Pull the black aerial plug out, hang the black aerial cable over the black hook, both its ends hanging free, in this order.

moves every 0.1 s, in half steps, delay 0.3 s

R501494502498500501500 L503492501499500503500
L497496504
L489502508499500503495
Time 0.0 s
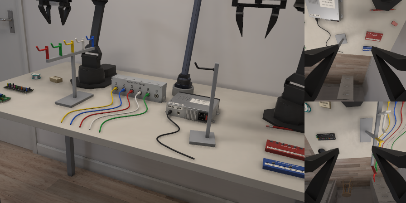C521 R402543550500600501592500462066 L578535477501600500592499462066

L470516516
L448532526501500502495
L426552535
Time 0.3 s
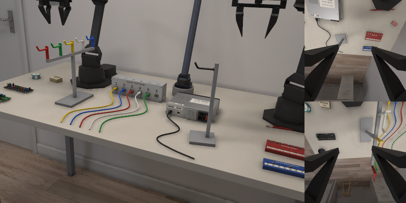C521 R402543550500600501592500462066 L578535477501600500592499462066

L408566545504502498497
L397574553
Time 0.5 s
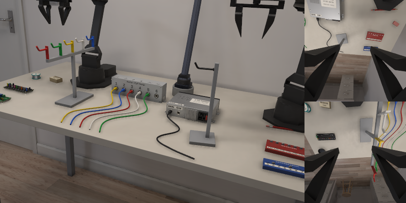C521 R402543550500600501592500462066 L575537478500600500593500462059

L392580556504502498500
L389582560504502500500
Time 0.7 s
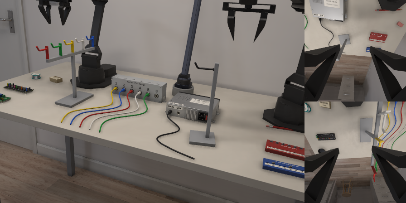C521 R402543550500600501592500462066 L571540480500600500593500463057

L389582560504502500495
L386578559
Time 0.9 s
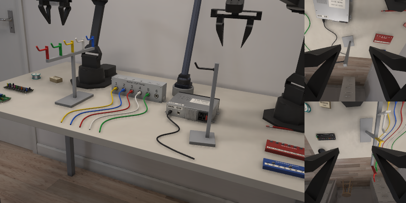C521 R402543550500600501592500462066 L560548485501600501593500462056

L383572556504502503495
L388574554504500503500
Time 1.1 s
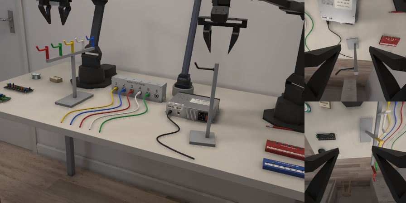C521 R402543550500600501592500462066 L552555489502600503593499462052

L397582549505500502495
L410594544505500502500
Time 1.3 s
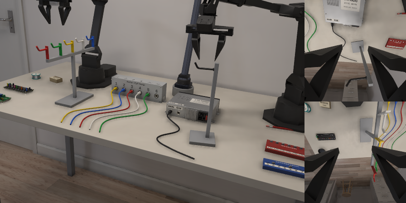C521 R402543550500600501592500462066 L543561493503600504593499462047

L421602538508500502495
L429612533510500501500
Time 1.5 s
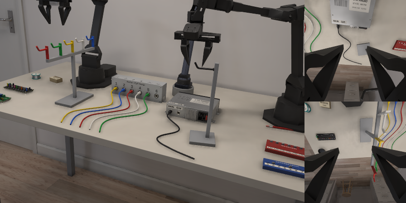C521 R402543550500600501592500462066 L537567496503600505593499462042

L437620527510500501500
L444620523510500501500
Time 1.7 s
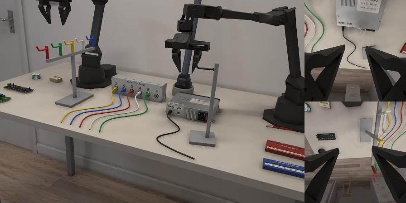C521 R402543550500600501592500462066 L531575499504600506593498462037

L452610521510500501500
L464590517509500500500
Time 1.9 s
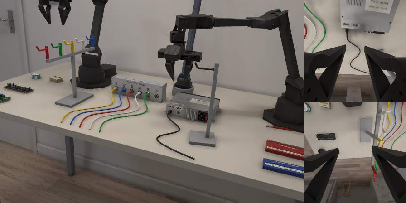C521 R402543550500600501592500462066 L526584502505599509593499462037

L474566514
L481538510
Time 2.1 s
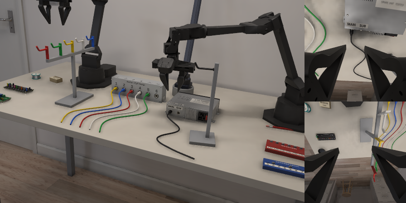C521 R402543550500600501592500462066 L521594503505599512593500463037

hold
hold
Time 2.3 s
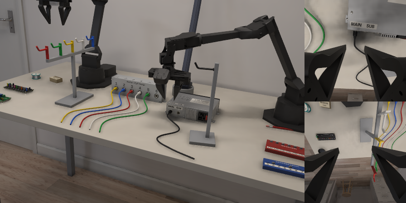C521 R402543550500600501592500462066 L519604504507599515593499463037

hold
L490488503
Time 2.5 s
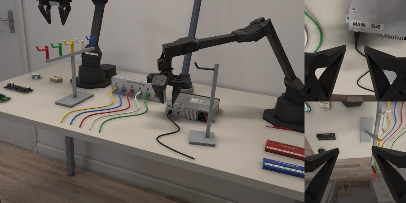C521 R402543550500600501592500462066 L518607505507599515593499463037

L493494504500502504500
L496502509
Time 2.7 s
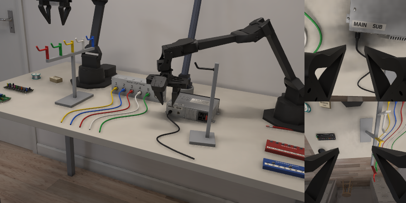C521 R402543550500600501592500462066 L518607505507599515593499463037

L503514514500504504500
L511528521502506504497
L515534524
L514532522
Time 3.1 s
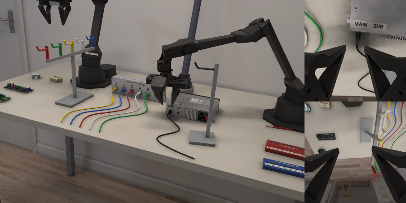C521 R402543550500600501592500462066 L518608505506599515593500462037

L509526520500504504500
L505520518
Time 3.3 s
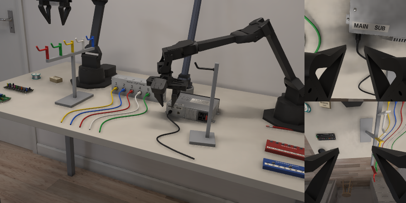C521 R402543550500600501592500462066 L519611507507599515592499461034

L500512513
L499506512
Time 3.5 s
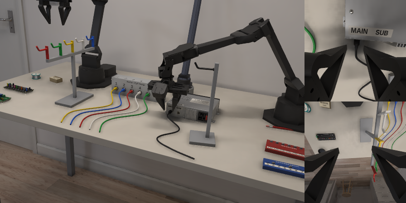C521 R402543550500600501592500462066 L520615508508599515592499461034

hold
L498496505
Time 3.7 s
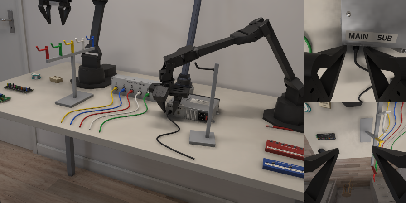C521 R402543550500600501592500462066 L521618509507599515592500460034

hold
hold
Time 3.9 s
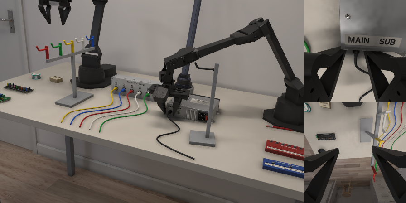C521 R402543550500600501592500462066 L521619510507599515591500460034

L498494501501500502493
L499496498501500502467
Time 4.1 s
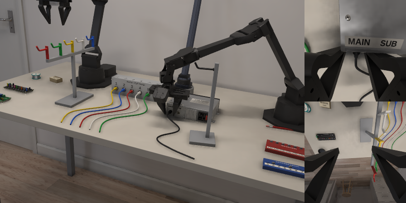C521 R402543550500600501592500462066 L521619510507599515591500459034

hold
hold
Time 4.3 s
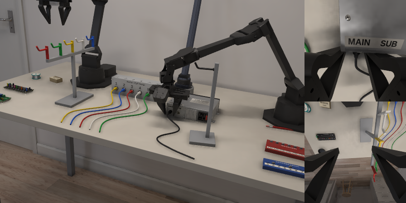C521 R402543550500600501592500462066 L521619510507599515591500459032

hold
L497494499
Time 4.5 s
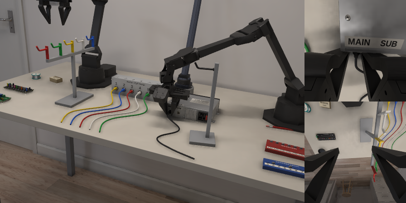C521 R402543550500600501592500462066 L521619510507599515591500459014

L497494495
L497492490499500503500
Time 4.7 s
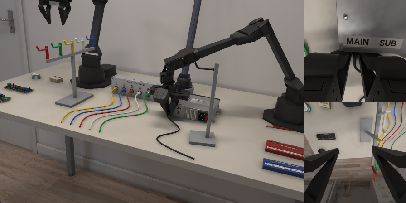C521 R402543550500600501592500462066 L522619510507599515591500459010

L496492480497500504500
L495488466
L496486454496498505500
L494484442494498506500
L493482431
L489482420491496505500
L486480410
L483480405489496506500
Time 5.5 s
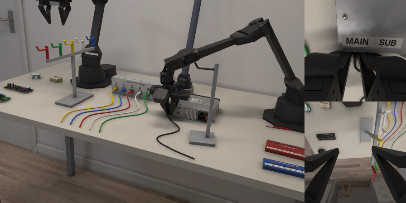C521 R402543550500600501592500462066 L522619510507599516591500458010

L484480402
L485482404488496507500
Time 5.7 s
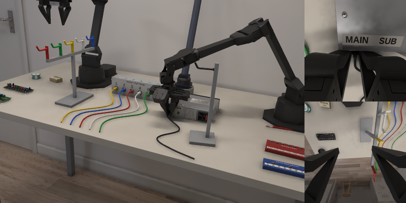C521 R402543550500600501592500462066 L521619509507599516591500458010

L487484430
L485486465
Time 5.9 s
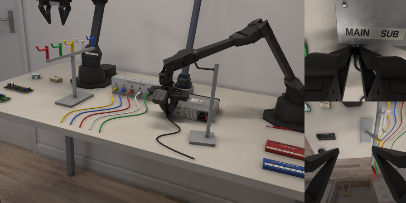C521 R402543550500600501592500462066 L521619507507599516591500458010

hold
L489486488
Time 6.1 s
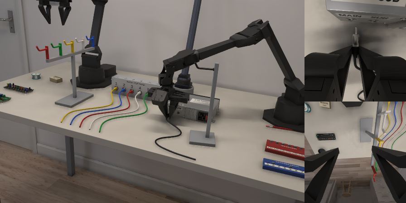C521 R402543550500600501592500462066 L520619497506599511591499460010

hold
hold
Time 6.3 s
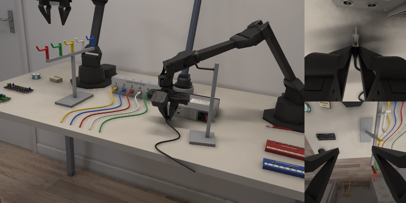C521 R402543550500600501592500462066 L519619495506599511591499460010

hold
hold
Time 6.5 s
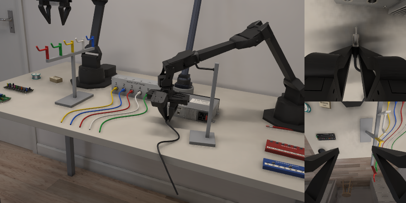C521 R402543550500600501592500462066 L519619494506599511591499460010

hold
hold
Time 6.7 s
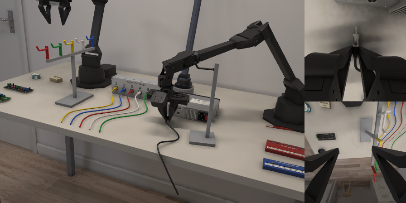C521 R402543550500600501592500462066 L519619494506599511591499460010

hold
L492476493497500506500
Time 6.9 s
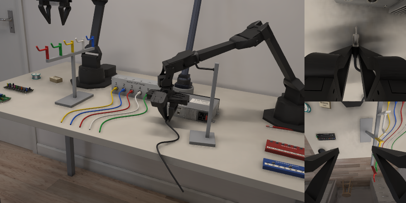C521 R402543550500600501592500462066 L519619494506599511591499460010

L493460490492498507500
L496432488485496510500
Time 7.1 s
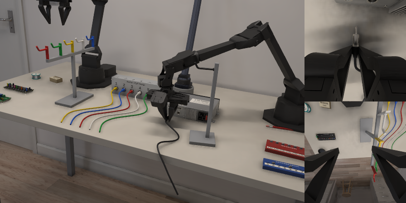C521 R402543550500600501592500462066 L519619494506599511591499460010

L498400488477494512500
L500360487469492519500
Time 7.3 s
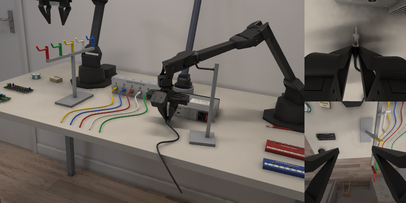C521 R402543550500600501592500462066 L519619494506599511591499460010

L500334484464492522500
L503320480462490523500
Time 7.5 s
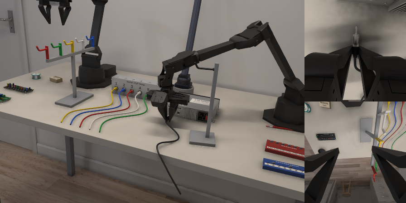C521 R402543550500600501592500462066 L520618493507599508592497461010

L504314478464490522500
L500310470466492521500
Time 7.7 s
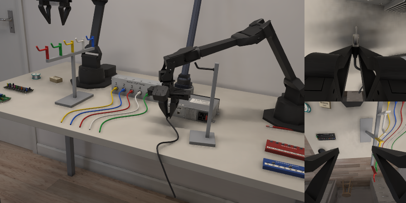C521 R402543550500600501592500462066 L520610492504600499593496463010

L493306465467492523500
L492306459468492522500
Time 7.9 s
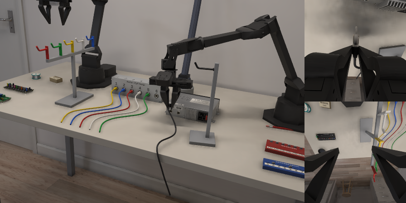C521 R402543550500600501592500462066 L520603490502600492594495466010

L491308455471492522500
L494314455471492522500
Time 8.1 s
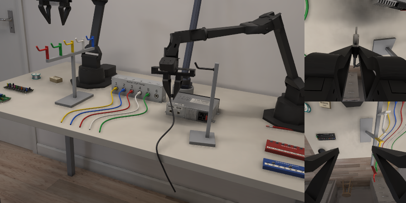C521 R402543550500600501592500462066 L521590488500598481595494469010

L501324456473492521500
L517346459475492518500
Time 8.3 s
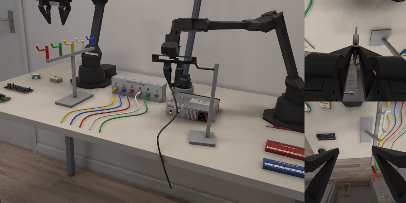C521 R402543550500600501592500462066 L520579484498596473596494471010

L534370461478494514500
L554396462482494512500
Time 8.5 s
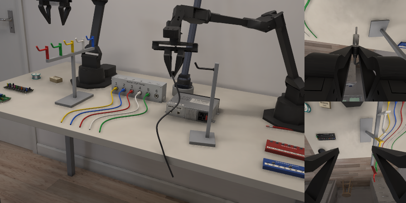C521 R402543550500600501592500462066 L519566481494594466596496473010

L575404462484496513500
L589410463487496514500
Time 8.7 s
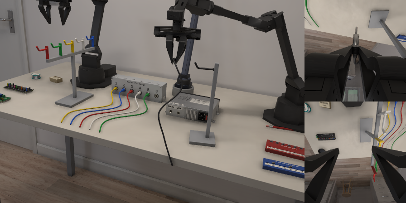C521 R402543550500600501592500462066 L520557478492591460597497475010

L589424468489498513500
L574440474491498512500
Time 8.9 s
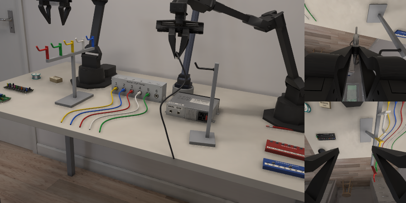C521 R402543550500600501592500462066 L521554476493590457597496476010

L558450480
L539458488
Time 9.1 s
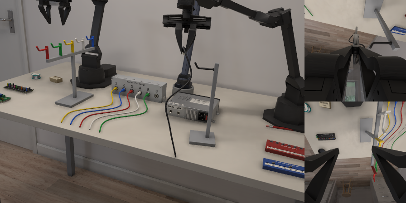C521 R402543550500600501592500462066 L529549473492588454597497477010

L527462492
hold
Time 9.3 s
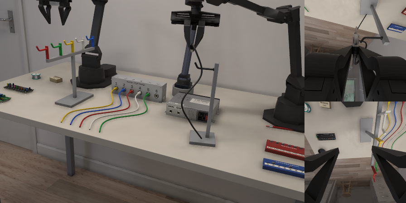C521 R402543550500600501592500462066 L533547471492588453597497478010

hold
hold
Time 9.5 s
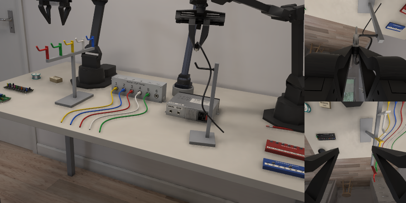C521 R402543550500600501592500462066 L535546470491587452597498478010

hold
hold
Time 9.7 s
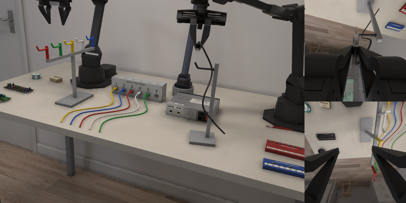C521 R402543550500600501592500462066 L536546470491587452597497478010

hold
hold
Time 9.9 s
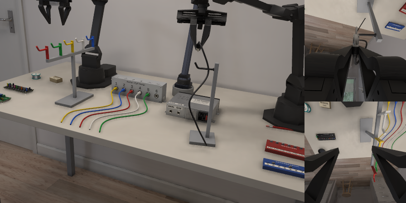C521 R402543550500600501592500462066 L536546470491587452597497478010

hold
hold
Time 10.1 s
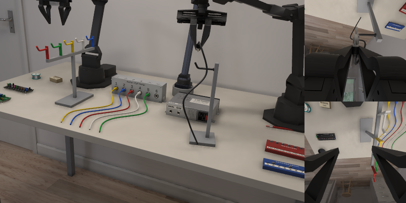C521 R402543550500600501592500462066 L536546470491587452597497478010

L515472503494500510500
L516480509492500511500
